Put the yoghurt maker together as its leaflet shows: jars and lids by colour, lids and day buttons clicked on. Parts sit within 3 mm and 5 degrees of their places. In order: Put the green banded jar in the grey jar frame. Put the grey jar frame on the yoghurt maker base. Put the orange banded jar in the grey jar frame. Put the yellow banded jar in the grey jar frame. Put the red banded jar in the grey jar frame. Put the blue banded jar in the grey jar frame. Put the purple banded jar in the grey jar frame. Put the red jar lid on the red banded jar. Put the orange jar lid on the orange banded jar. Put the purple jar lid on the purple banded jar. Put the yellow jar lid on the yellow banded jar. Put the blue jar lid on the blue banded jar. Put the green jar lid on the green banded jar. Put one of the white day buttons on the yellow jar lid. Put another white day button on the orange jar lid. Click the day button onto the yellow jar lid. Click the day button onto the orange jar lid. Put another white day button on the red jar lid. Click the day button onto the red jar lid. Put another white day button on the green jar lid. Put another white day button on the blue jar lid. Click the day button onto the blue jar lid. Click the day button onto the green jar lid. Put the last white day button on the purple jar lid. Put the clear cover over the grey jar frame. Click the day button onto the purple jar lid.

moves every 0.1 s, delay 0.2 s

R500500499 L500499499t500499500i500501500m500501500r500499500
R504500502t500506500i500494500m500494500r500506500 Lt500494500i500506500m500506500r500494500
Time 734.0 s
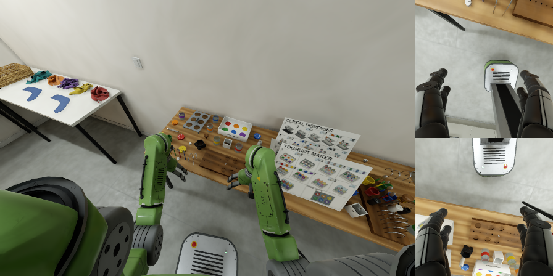C550 R544662310500600500401500516126t518426647i518574647m482574647r482426647e552620236 L454668328500600500599500484126t518574647i518426647m482426647r482574647e454629255

R511500507t500512500i500489500m500489500r500511500e500503508 Lt500488500i500512500m500512500r500488500
R520501514500499500500t500511500i500489500m500489500r500511500e500504514 L500500499t500489500i500512500m500512500r500488500
R529502519500498500500t500509499i500489499m500489499r500511499e501502519 Lt500491500i500511500m500511500r500489500
R538502521t500506500i500489500m500489500r500511500 Lt500494500i500511500m500511500r500489500
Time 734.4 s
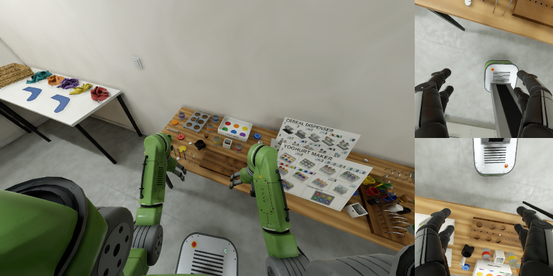C550 R548662313500600500401500515111t518437647i518564647m482564647r482436647e552620239 L454667328500600500599500484110t518563647i518437647m482437647r482563647e454628255

R545503519501498500500t500505500i500489500m500489500r500511500 Lt500495500i500511500m500511500r500489500
R550504513501498499500t500505500i500488500m500488500r500512500 Lt500495500i500511500m500511500r500489500
R552504505501498499500t500507500i500489500m500489500r500511500 Lt500493500i500511500m500511500r500489500
R552504496501498499500t500508500i500489500m500489500r500511500 Lt500492500i500511500m500511500r500489500
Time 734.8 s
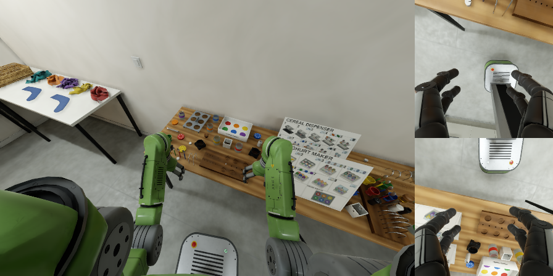C550 R563663320499600500401499513094t518443647i518553647m482553647r482447647e553620246 L454667328500600500599500484093t518557647i518448647m482448647r482552647e454628255

R552504489501498499500t500508500i500488500m500488500r500512500 Lt500491500i500512500m500512500r500488500
R551504483500498499500t500509500i500495500m500495500r500505500 Lt500491500i500512500m500512500r500488500
R549505479500498499500t500509500i500495500m500495500r500505500 Lt500491500i500512500m500512500r500488500
R547505476500498499500t500509500i500497500m500497500r500503500 Lt500492500i500512500m500512500r500488500
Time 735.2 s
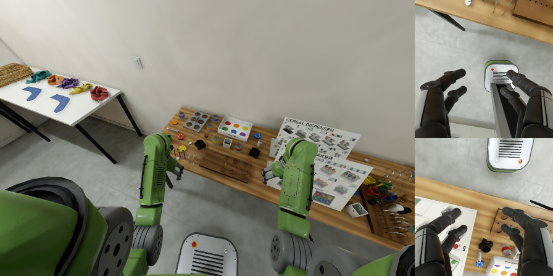C550 R587665318499600500400499510069t518454647i518538647m482538647r482462647e558620249 L454667328500600500599500484067t518546647i518463647m482463647r482537647e454628255

R546506474500498499500t500499500i500498500m500498500r500502500 Lt500490500i500511500m500511500r500489500
R545504471500498499500t500508499i500485497m500485497r500515497 Lt500488500i500506500m500506500r500494500
R543502468500498499500t500503500i500499500m500499500r500501500 Lt500488500i500504500m500504500r500496500
R541499466500498499500t500505500 Lt500498499i500503499m500503499r500497499
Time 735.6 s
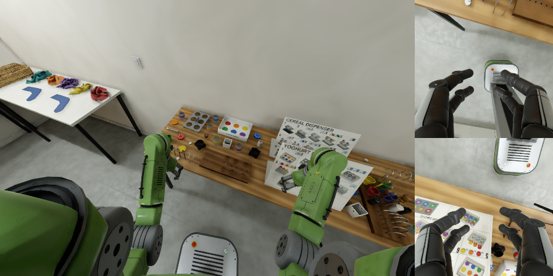C550 R607667308499600500400499507058t518460647i518534646m482534646r482466646e561620247 L454667328500600500599500484042t518534647i518475647m482475647r482525647e454628255

R539498464499498499500 Lt500492497i500515495m500515495r500485495
R531497469499498499500t500501500 Lt500496500i500501500m500501500r500499500
R520497478 Lt500493499i500507498m500507498r500493498
R516498481500499499500 Lt500486496i500516494m500516494r500484494
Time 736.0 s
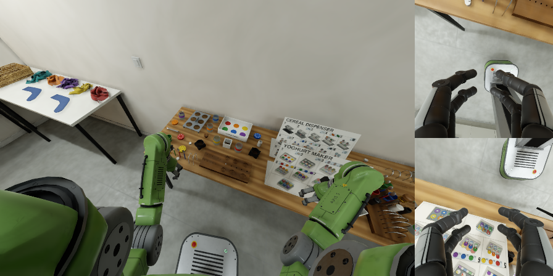C550 R622667294499600500400499504054t518465647i518535647m482535647r482465647e565618246 L454667328500600500599500484024t518525645i518484644m482484644r482516644e454628255

R519499478 Lt500499500i500495501m500495501r500505501
R516500481 Lt500503502
R508500489
hold
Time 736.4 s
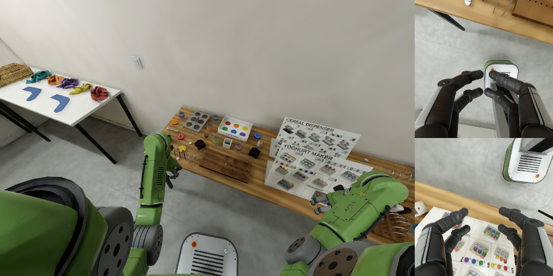C550 R629667287499600501400499503054t518465647i518535647m482535647r482465647e566618245 L454667328500600500599500484014t518518644i518488644m482488644r482512644e454628255

hold
hold
hold
hold
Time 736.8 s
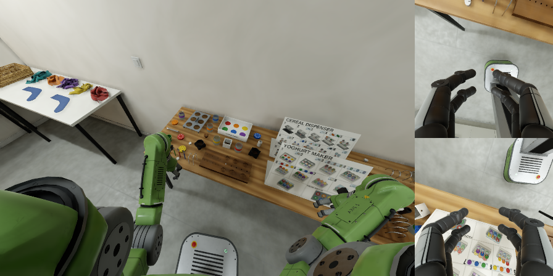C550 R630667286500600500400500503054t518465647i518535647m482535647r482465647e567618245 L454667328500600500599500484029t518523647i518478646m482478646r482522646e454628255

R499498499 L499499498
hold
hold
hold
hold
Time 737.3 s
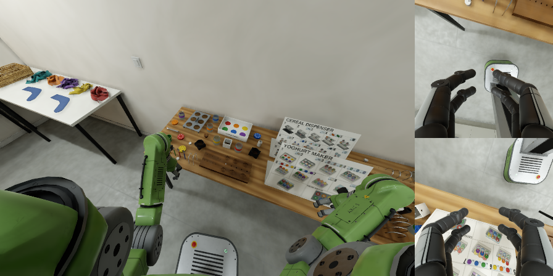C550 R630667286500600500400500503054t518465647i518535647m482535647r482465647e566618245 L454667328500600500599500484029t518523647i518478646m482478646r482522646e454628255

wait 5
B501499499
B505494498
B512487495
R501501500 B520480492
B526473488
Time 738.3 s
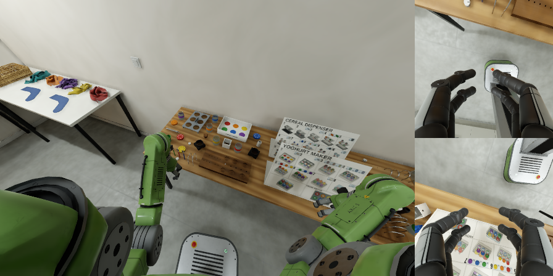C550 R631666286500600500400500503054t518465647i518535647m482535647r482465647e567618245 L455667328500600500599500484029t518523647i518478646m482478646r482522646e455628255

B531466486
B536460483
B541456482
B545452480
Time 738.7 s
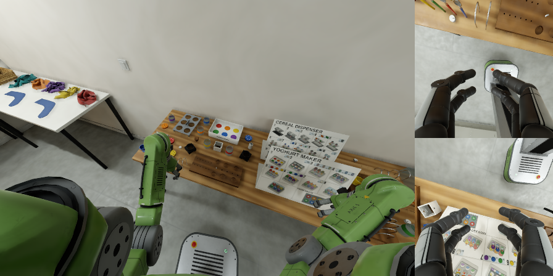C550 R631666286500600500400500503054t518465647i518535647m482535647r482465647e567618245 L454667328500600500599500484030t518523647i518478646m482478646r482522646e455628255

B547449479
B548447478
B548447478
B548448478
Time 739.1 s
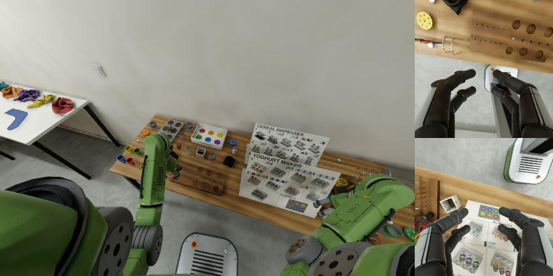C550 R630666286500600500400500503054t518465647i518535647m482535647r482465647e567618245 L454667328500600500599500484030t518523647i518478646m482478646r482522646e454628255

B546449479
B544452480
B541456481
B537461483
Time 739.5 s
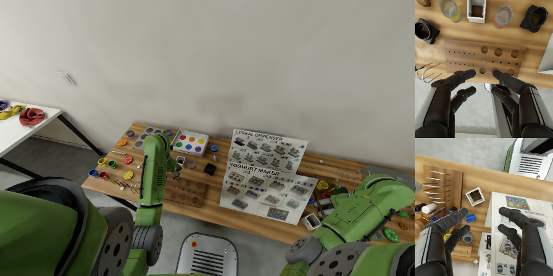C550 R630667285500600500400500503054t518465647i518535647m482535647r482465647e563618242 L454667328500600500599500484030t518523647i518478646m482478646r482522646e450628252

B531466486
B525472489
B519479491
B513487494
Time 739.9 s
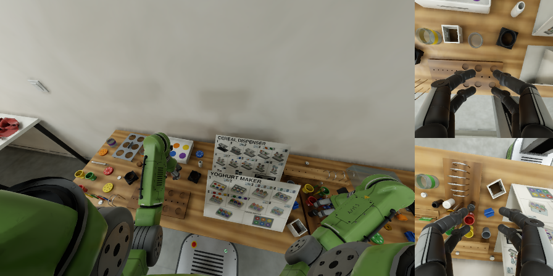C550 R629667285499600500400499503054t518465647i518535647m482535647r482465647e565617243 L453667327500600500599500484030t518523647i518478646m482478646r482522646e453628253

hold
hold
hold
hold
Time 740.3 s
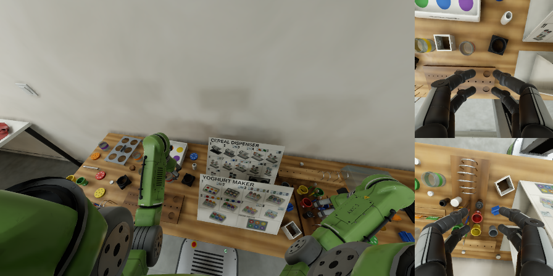C550 R629667285500600500400500503054t518465647i518535647m482535647r482465647e565618244 L453667327500600500599500484030t518523647i518478646m482478646r482522646e453628254

hold
hold
hold
hold
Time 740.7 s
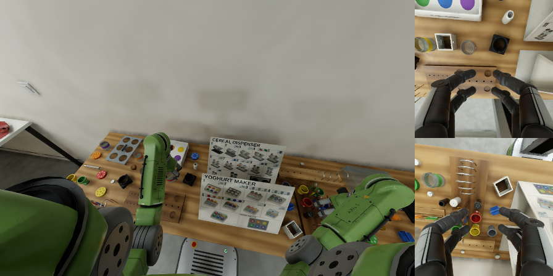C550 R630667286500600500400500503054t518465647i518535647m482535647r482465647e567618245 L454667328500600500599500484030t518523647i518478646m482478646r482522646e454628255

hold
hold
R505498492
R514498486e507503500
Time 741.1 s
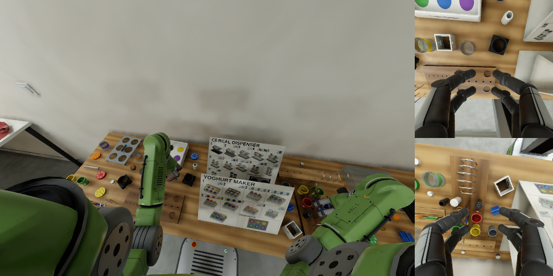C550 R630667286500600500400500503054t518465647i518535647m482535647r482465647e566618245 L454667328500600500599500484030t518523647i518478646m482478646r482522646e454628255

R524499479e513504501 Le500500501
R532503475
R539509473
R543517473
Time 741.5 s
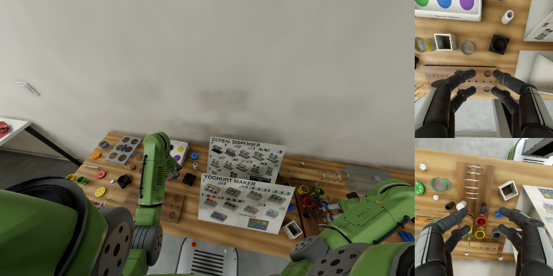C550 R639666278500600500400500503054t518465647i518535647m482535647r482465647e572618245 L454666328500600500599500484030t518523647i518478646m482478646r482522646e454627255

R546522477
R547525483
R547527486
R544526488500500498500
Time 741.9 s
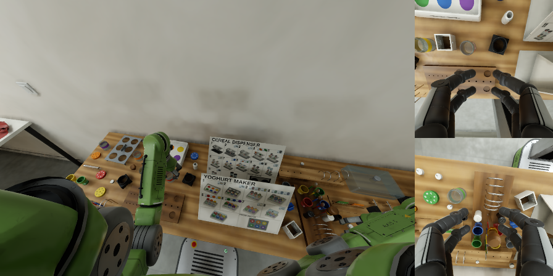C550 R658675269498600500400498503054t518465647i518535647m482535647r482465647e586619246 L454666328500600500599500484030t518523647i518478646m482478646r482522646e454627255

R528517492
R512507496
R505505498
R508509497
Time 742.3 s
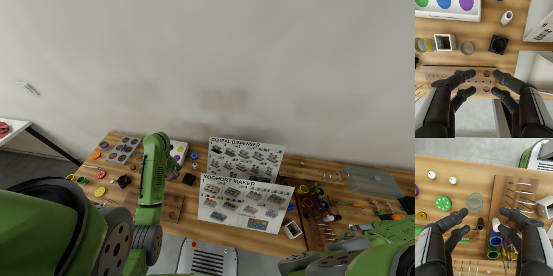C550 R670683266499600500400499503054t518465647i518535647m482535647r482465647e595619247 L453666328500600500599500484030t518523647i518478646m482478646r482522646e453627255

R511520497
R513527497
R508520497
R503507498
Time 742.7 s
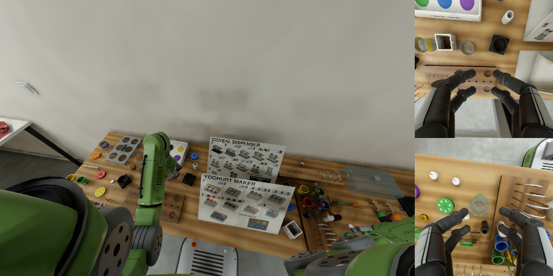C550 R675690265499600500400499503054t518465647i518535647m482535647r482465647e601620247 L454667328500600500599500484030t518523647i518478646m482478646r482522646e454627255

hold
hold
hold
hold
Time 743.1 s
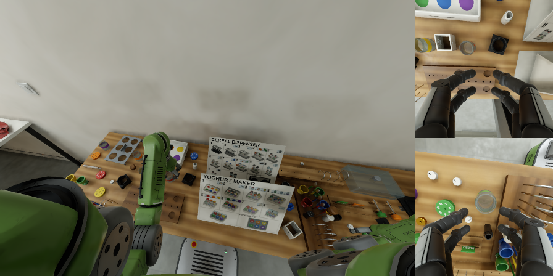C550 R676692265500600500400500503054t518465647i518535647m482535647r482465647e601620247 L453666328500600500599500484030t518523647i518478646m482478646r482522646e453627255

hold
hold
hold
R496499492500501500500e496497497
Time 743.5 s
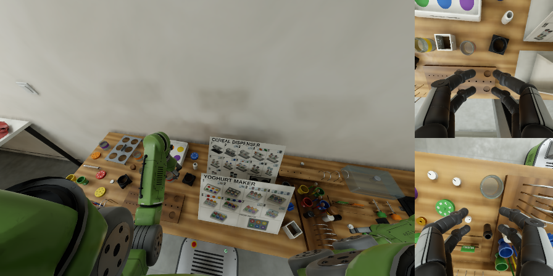C550 R676692265500600500400500503054t518465647i518535647m482535647r482465647e601620247 L454666328500600500599500484030t518523647i518478646m482478646r482522646e454627255

R493498485500502500500
R494499487
R496499493500501500500
R497498492500502500500
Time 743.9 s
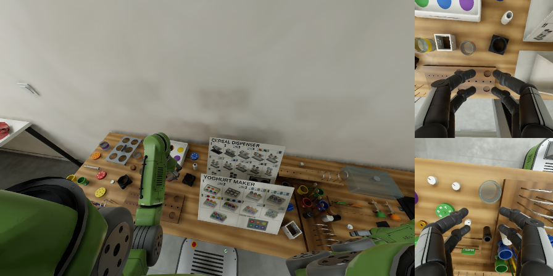C550 R674693261500600500400500505054t518465647i518535647m482535647r482465647e599621245 L454668328500600500599500484030t518523647i518478646m482478646r482522646e454628255

R495499487500502500500
R491499478500503500500
R489498473500504500500
R491498480500504500500
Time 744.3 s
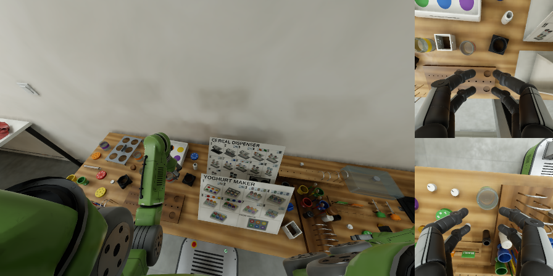C550 R673693257500600500400500507054t518465647i518535647m482535647r482465647e598622244 L454668328500600500599500484030t518523647i518478646m482478646r482522646e454628255

hold
hold
hold
R500500500
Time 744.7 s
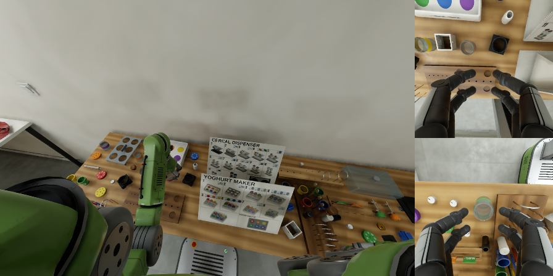C550 R671693251500600500401500511054t518465647i518535647m482535647r482465647e595623241 L454667328500600500599500484030t518523647i518478646m482478646r482522646e454628255

hold
hold
hold
hold
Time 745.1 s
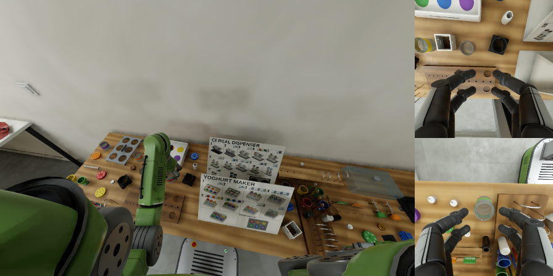C550 R671693251500600500401500511054t518465647i518535647m482535647r482465647e595623241 L454667328500600500599500484030t518523647i518478646m482478646r482522646e454628255

R498505499
R498511499
R498515499
R499515499500500499500
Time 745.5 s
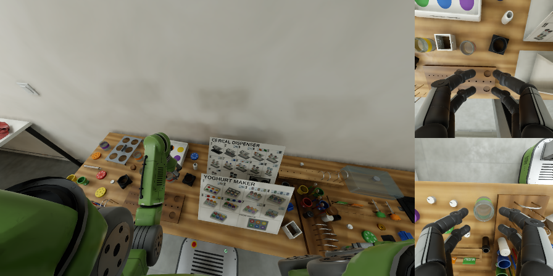C550 R671695251500600500401500511054t518465647i518535647m482535647r482465647e595624241 L454668328500600500599500484030t518523647i518478646m482478646r482522646e454628255

R499515499
R499514500
R499510500
R498507499
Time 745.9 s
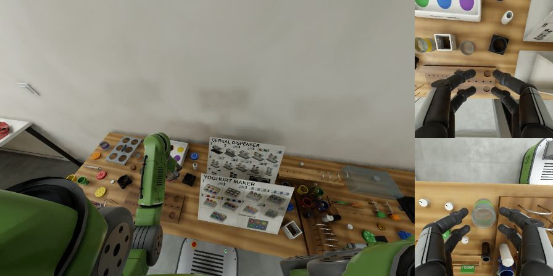C550 R671702251500600500401500511054t518465647i518535647m482535647r482465647e595626241 L454667328500600500599500484030t518523647i518478646m482478646r482522646e454628255

R499502499
hold
hold
hold
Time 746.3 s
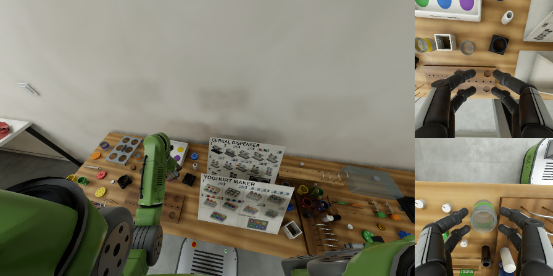C550 R671704251500600500401500511054t518465647i518535647m482535647r482465647e595626241 L454667328500600500599500484030t518523647i518478646m482478646r482522646e454628255

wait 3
Rt500505500i500495500m500495500r500505500
hold
Rt500505500i500495500m500495500r500505500
Rt500505500i500495500m500495500r500506500
Rt500505500i500495500m500495500r500505500
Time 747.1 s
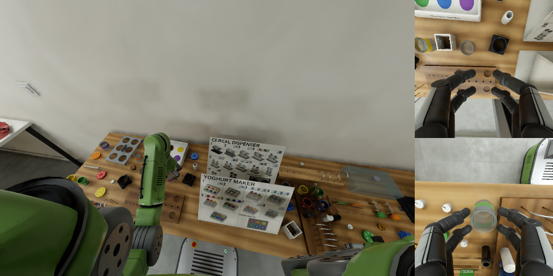C550 R671704251500600500401500511046t518469647i518531647m482531647r482469647e595626241 L454667328500600500599500484030t518523647i518478646m482478646r482522646e454628255

Rt500505500i500494500m500494500r500506500
Rt500505500i500494500m500494500r500506500
Rt500505500i500494500m500494500r500506500
Rt500502500i500498500m500499500r500501500
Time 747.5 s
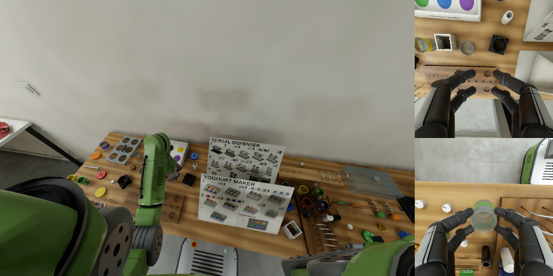C550 R671704251500600500401500511035t518475647i518526647m482526647r482474647e595626241 L454667328500600500599500484030t518523647i518478646m482478646r482522646e454628255

Rt500506498i500490497m500490497r500510497
Rt500512496i500481493m500480493r500519493
Rt500515494i500477491m500477491r500523491
R499494499t500511496i500482493m500482493r500519493
R499489499
R499480500
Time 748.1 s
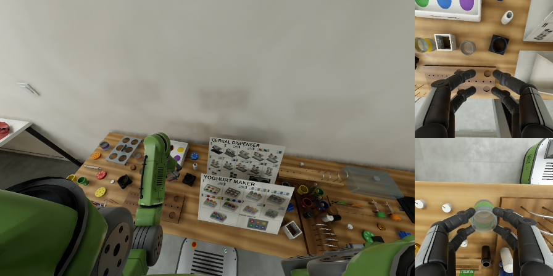C550 R671703251500600500401500511030t519478646i518524647m482524647r482476647e595626241 L454667328500600500599500484030t518523647i518478646m482478646r482522646e454628255

R499473502m500482494
R499464507t500512496i500481493m500481493r500520493
R498459513t500513495i500478492m500478492r500522492
R498454522t500515494i500476490m500476490r500525490
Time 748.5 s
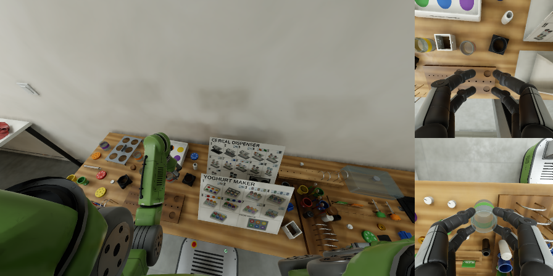C550 R670693252501600500401501511030t519478646i518524647m482524647r482476647e594624241 L454667328500600500599500484030t518523647i518478646m482478646r482522646e454628255

R496452529t499516494i500475490m500475490r500526490
R494453534
R491455537
R487458539
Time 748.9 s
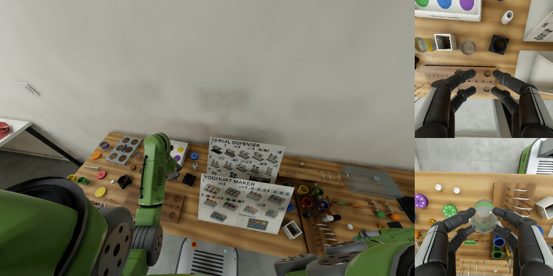C550 R669674263501600500401501511029t519478646i518524647m482524647r482476647e594618245 L454667328500600500599500484030t518523647i518478646m482478646r482522646e454628255

R483460540
R478464541
R475469542
R471480544
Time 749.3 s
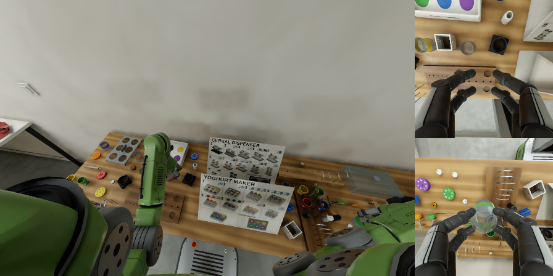C550 R663658280501600500401501511029t519478646i518524647m482524647r482476647e592611252 L454668328500600500599500484030t518523647i518478646m482478646r482522646e454628255

R468490546
R463501544t500513496i500478492m500478492r500522492
R462506538t500511496i500481493m500481493r500520493e482505511
R469507526t500513496i500478492m500478492r500522492
